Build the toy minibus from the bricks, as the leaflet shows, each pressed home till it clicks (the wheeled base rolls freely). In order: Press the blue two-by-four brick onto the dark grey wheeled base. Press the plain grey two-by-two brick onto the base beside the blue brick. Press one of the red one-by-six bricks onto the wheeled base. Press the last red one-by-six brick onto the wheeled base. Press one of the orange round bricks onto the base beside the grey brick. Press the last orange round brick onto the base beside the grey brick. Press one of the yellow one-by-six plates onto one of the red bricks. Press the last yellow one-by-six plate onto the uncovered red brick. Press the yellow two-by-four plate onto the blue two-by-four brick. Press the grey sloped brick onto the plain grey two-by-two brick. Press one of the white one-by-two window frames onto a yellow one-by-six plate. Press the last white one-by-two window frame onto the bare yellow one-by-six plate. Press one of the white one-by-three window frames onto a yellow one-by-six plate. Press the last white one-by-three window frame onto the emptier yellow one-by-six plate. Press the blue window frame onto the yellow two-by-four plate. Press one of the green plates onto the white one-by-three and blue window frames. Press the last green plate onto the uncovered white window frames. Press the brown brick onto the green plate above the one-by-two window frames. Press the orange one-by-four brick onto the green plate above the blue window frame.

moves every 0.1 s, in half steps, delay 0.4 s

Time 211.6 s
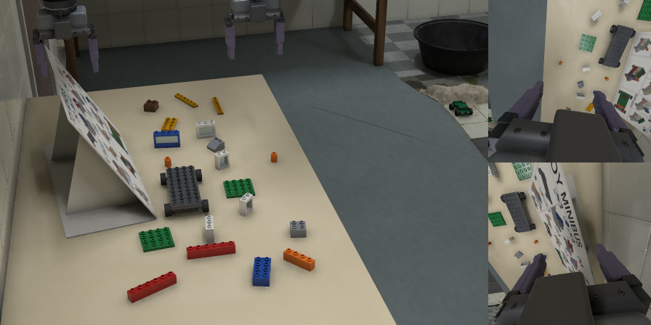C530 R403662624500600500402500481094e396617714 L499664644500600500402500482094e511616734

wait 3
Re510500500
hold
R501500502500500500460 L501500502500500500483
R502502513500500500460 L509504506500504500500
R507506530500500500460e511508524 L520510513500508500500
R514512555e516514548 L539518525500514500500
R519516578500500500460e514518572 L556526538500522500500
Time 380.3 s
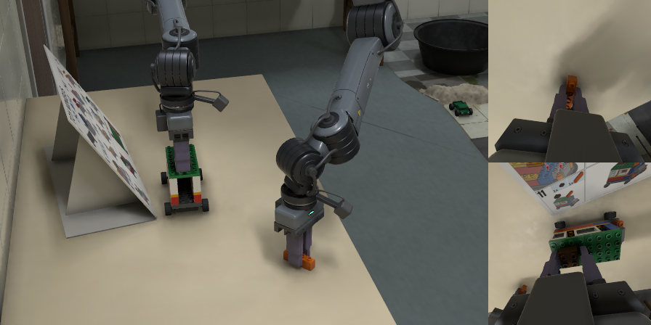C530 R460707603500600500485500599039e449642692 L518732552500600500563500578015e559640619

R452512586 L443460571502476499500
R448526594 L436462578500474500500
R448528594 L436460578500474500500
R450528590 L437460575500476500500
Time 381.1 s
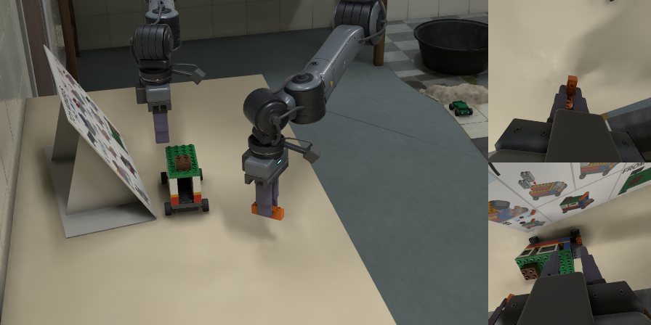C530 R446703627500600500485500599039e444643717 L502714571500600500544500590015e554644640

R460526573 L437462575500476500500
R473526548 L438462574500476500500
R488526521 L435460574501476502500
R496516505 L434460575501474502500
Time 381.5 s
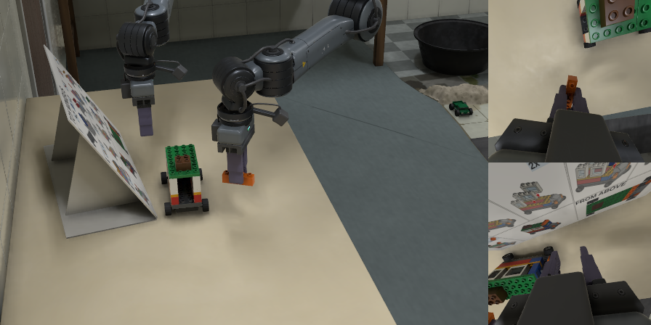C530 R435709647500600500485500599045e449639735 L487705588500600500526500597015e553643647

L437464575500474500500
L442478569500474500500
L449500559501474502500
L463534543503484500500
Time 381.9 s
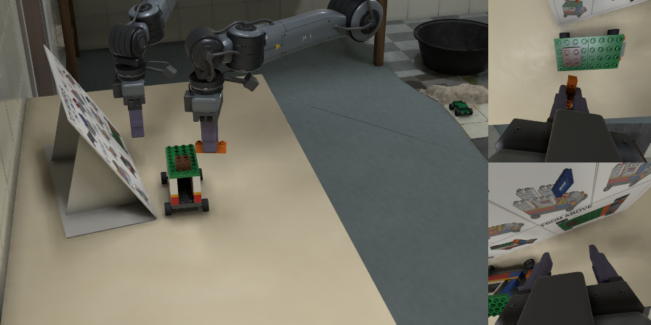C530 R429715659500600500485500599070e458636741 L474697605500600500507500600015e552643648

L473562531
L488558517
L496538505
L500518500
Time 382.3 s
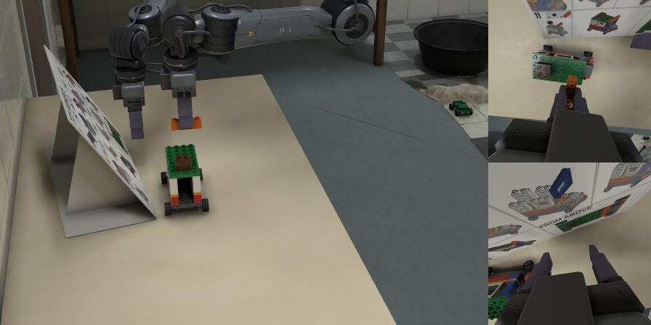C530 R429715659500600500485500599070e457636741 L461692620500600500487500599015e548644644

hold
hold
L502500499
hold
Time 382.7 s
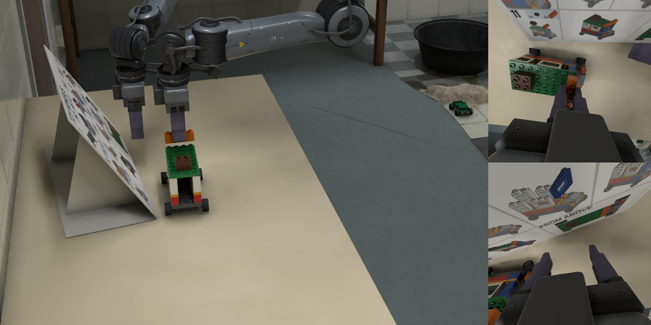C530 R429715659500600500485500599070e457636741 L457703624500600500485500599015e546644642

hold
L499500498
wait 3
L500504500
L500510500
L500510500
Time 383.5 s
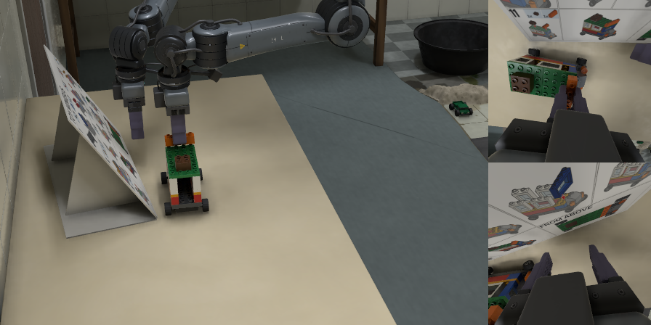C530 R429715659500600500485500599070e457636741 L457704624500600500485500599015e546644641

L500506500
L501506502
L501508502
L504512502
L506516501
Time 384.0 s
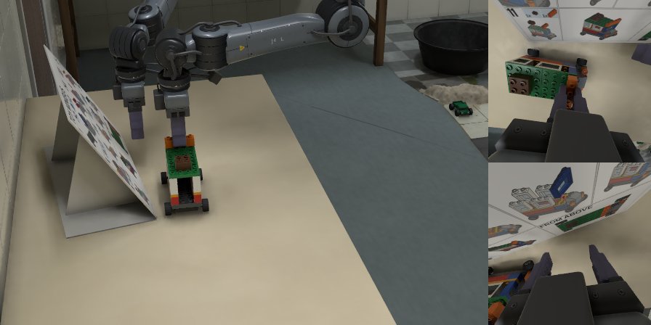C530 R429715659500600500485500599070e457636741 L457705624500600500485500599015e545644641

L507522502499500498500
L508526504
hold
hold
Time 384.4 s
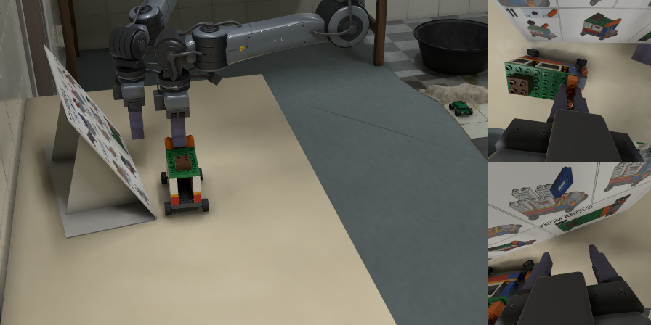C530 R429715658500600500485500599070e457636741 L457706624500600501485499599015e546644641

hold
hold
hold
L505514504
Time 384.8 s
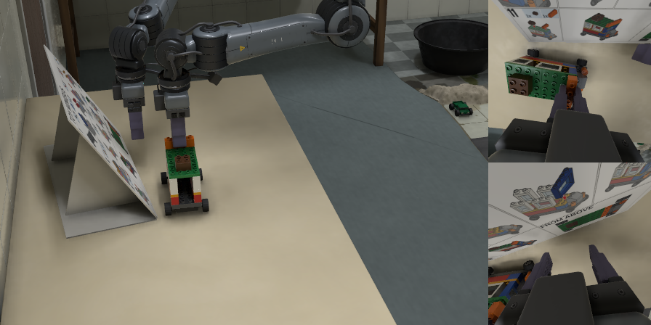C530 R429715658500600500485500599070e457636741 L457706624500600500485500599015e546644641

L502504503
L503502500
R500500500 L502502499
hold
hold
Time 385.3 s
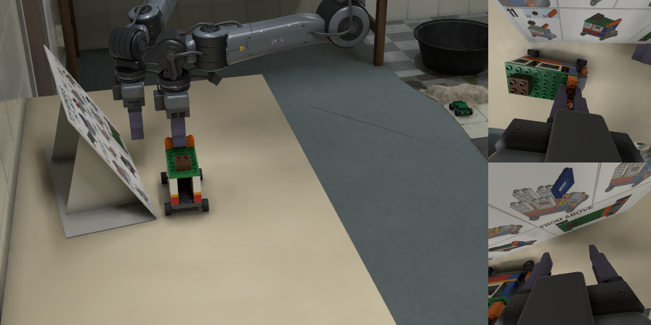C530 R429715658500600500485500599070e457636741 L457706624500600500485500599015e546644641

hold
hold
L500498500
L500494500
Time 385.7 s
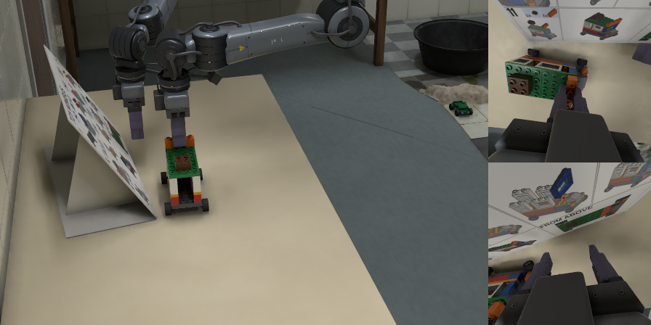C530 R429715659500600500485500599070e457636741 L457706624500600500485500599015e546644641

hold
L500498500
hold
hold
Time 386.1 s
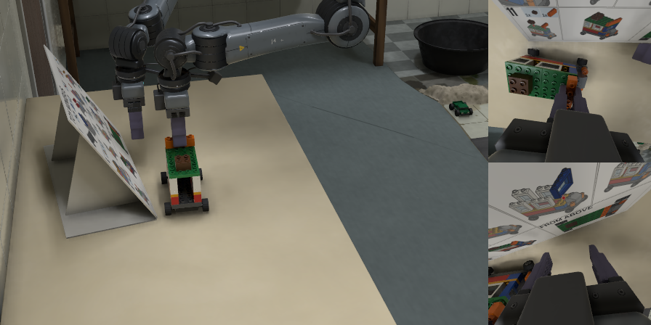C530 R429715659500600500485500599070e457636741 L457705624501600500485500599015e546644641

hold
L500504503
L500506503
L500506500
L500506500
L502506499
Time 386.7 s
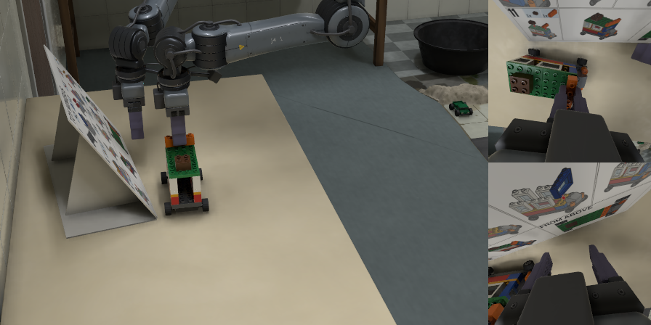C530 R429715659500600500485500599070e457636741 L457705624500600500485500599015e545644641

L503510500
L506514501
L507516502
L508518504
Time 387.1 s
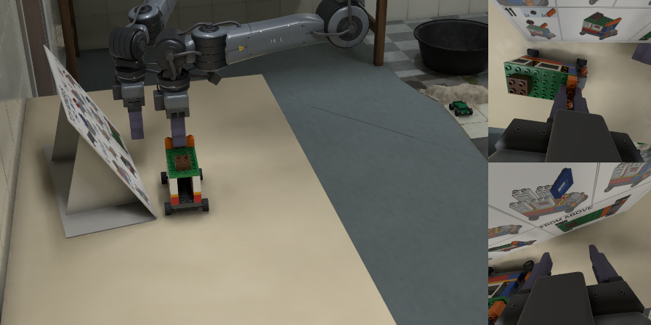C530 R429715658500600500485500599070e457636741 L457706625500600500485500599015e545644641

L507518502
L508518501
hold
hold
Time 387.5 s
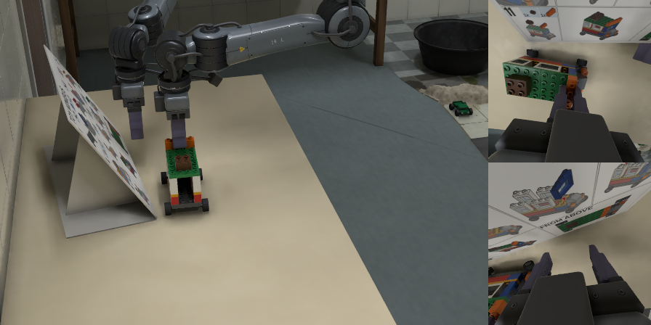C530 R429715658500600500485500599070e457636741 L457707624500600500485500599015e546644640

L504512502
L503506500502500499510
L503504500502500499509
hold
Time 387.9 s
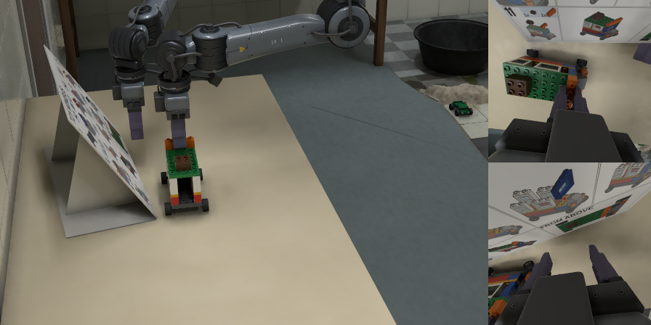C530 R429715658500600500485500599070e457636741 L457707624500600500485500599015e546644640

L501504502
L498498501
L499488498
L503476500
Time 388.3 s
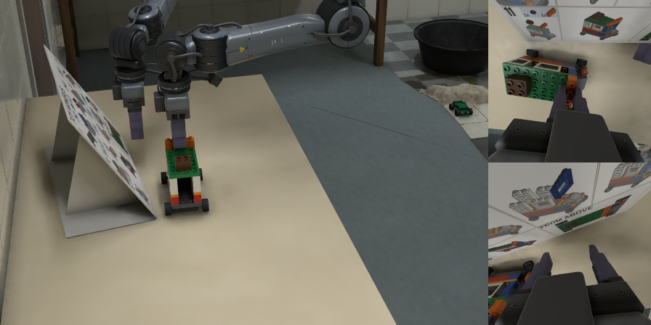C530 R429715658500600500485500599070e457636741 L457707624500600500485500599023e546644641

L518464501
L537458502500500500540
L564470502500500500540
L584484504500500500540
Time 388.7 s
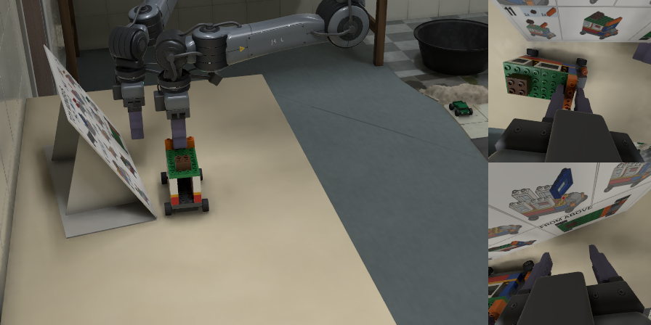C530 R429715659500600500485500599070e457636741 L457705624500600500485500599024e546644641

L592490506500500500540
L589492505500500500540
L581494504499500498540
L570494503499500498540
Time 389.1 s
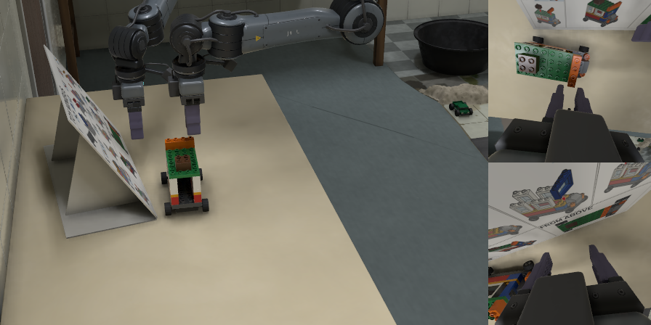C530 R429715658500600500485500599070e457636741 L468698625500600500485500599024e553644645

L547494502500500500526
L530498503
hold
L504500499
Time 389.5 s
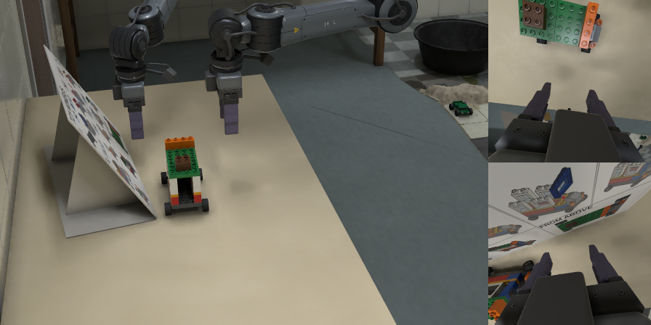C530 R429715659500600500485500599070e457636741 L487696626500600500485500599075e571640651

hold
hold
hold
hold
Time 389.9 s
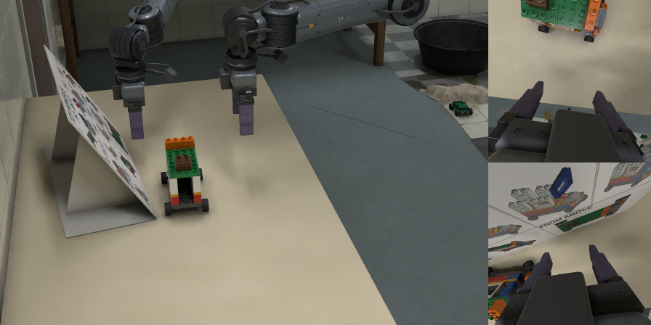C530 R429715659500600500485500599070e457636741 L492695626500600500485500599094e578637654

L498500501
hold
hold
hold
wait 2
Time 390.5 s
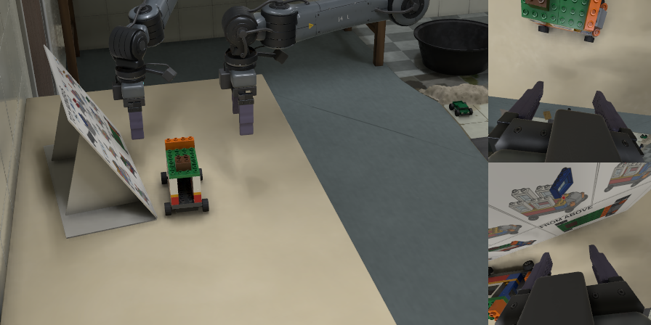C530 R429715659500600500485500599070e457636741 L492695626500600500485500599094e578637654

hold
hold
hold
hold
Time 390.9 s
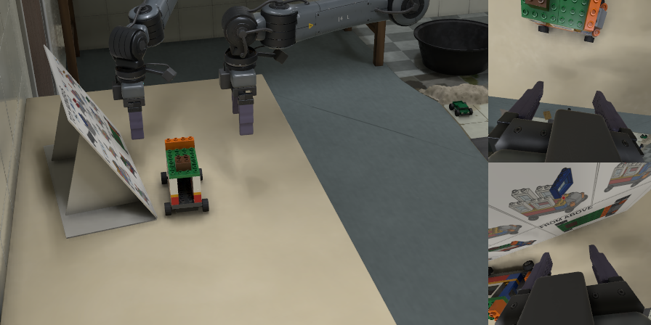C530 R429715659500600500485500599070e457636741 L492695626500600500485500599094e578637654

hold
hold
hold
hold
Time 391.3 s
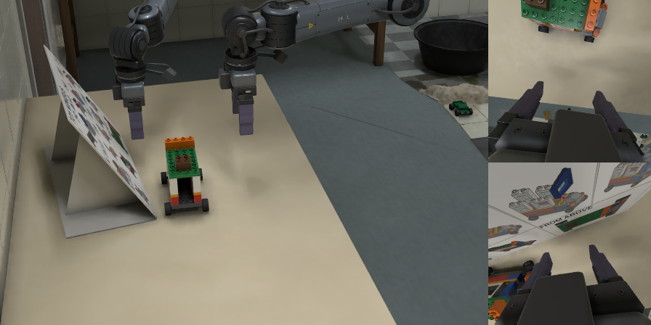C530 R429715659500600500485500599070e457636741 L492695626500600500485500599094e578637654

done
